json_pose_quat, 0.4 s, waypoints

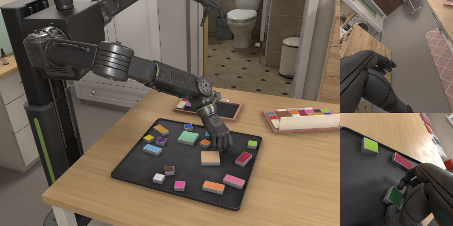R 634 -222 856, 0 -1 -100, 74 -68 1, 19, tips 14 17 90, 14 61 92, 5 36 62, -8 34 56, -18 33 50. L 539 359 1091, 0 0 -100, -98 -20 0, 81, tips 13 10 103, 18 -89 104, 3 -90 105, -11 -90 102, -24 -88 86. Base. Camera 704 -1089 1496, -22 83 -50, 97 23 -5
{"right": {"position": [0.634, -0.222, 0.856], "rotation": [0.005, 0.916, 0.402, -0.001], "gripper": 0.019, "thumb": [0.014, 0.017, 0.090], "index": [0.014, 0.061, 0.092], "middle": [0.005, 0.036, 0.062], "ring": [-0.008, 0.034, 0.056], "little": [-0.018, 0.033, 0.050]}, "left": {"position": [0.539, 0.359, 1.091], "rotation": [0.001, -0.775, 0.632, 0.002], "gripper": 0.081, "thumb": [0.013, 0.010, 0.103], "index": [0.018, -0.089, 0.104], "middle": [0.003, -0.090, 0.105], "ring": [-0.011, -0.090, 0.102], "little": [-0.024, -0.088, 0.086]}, "base": [0.000, 0.000, 0.000]}

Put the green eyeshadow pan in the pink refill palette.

{"right": {"gripper": 0.012, "thumb": [0.014, 0.022, 0.091], "index": [0.014, 0.056, 0.092], "ring": [-0.009, 0.034, 0.055], "little": [-0.018, 0.034, 0.050]}}
